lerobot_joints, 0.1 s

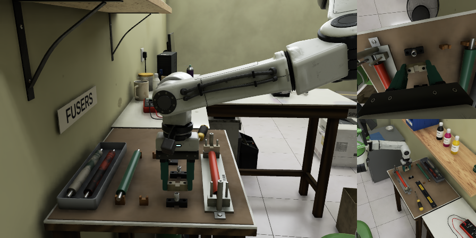R joints -78 71 104 82 -72 -74 77, 744 251 36, 0 0 -100, 100 6 0, 47. Torso joints 423. Base. Camera 698 876 398, 7 -95 -31, -100 -7 0
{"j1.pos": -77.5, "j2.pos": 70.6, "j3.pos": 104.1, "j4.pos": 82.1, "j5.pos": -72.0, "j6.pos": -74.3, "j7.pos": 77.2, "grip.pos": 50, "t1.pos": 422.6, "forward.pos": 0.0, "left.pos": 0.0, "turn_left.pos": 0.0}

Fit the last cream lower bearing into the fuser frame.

{"j1.pos": -80.1, "j2.pos": 73.7, "j3.pos": 102.2, "j4.pos": 87.3, "j5.pos": -73.9, "j6.pos": -77.7, "j7.pos": 76.0, "grip.pos": 40, "t1.pos": 422.7, "forward.pos": 0.1, "left.pos": 0.1, "turn_left.pos": 0.0}
